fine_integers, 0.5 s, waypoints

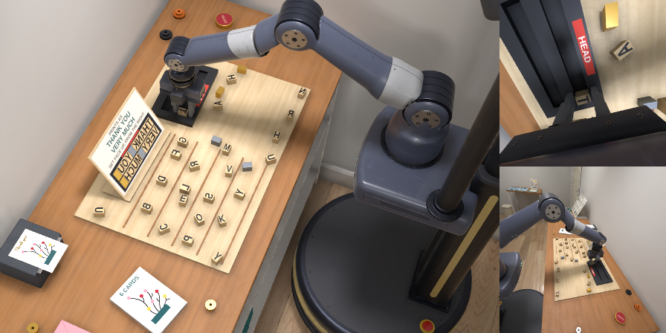R 667 79 35, 0 0 -100, -100 -5 0, 33. Base. Camera 114 1168 1617, 17 -52 -84, -93 -36 4
66662,7919,3499,-22756,21649,17,3327,0,0,0

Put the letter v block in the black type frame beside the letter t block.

66001,8387,6842,-24547,19605,25,3332,19,-23,-3
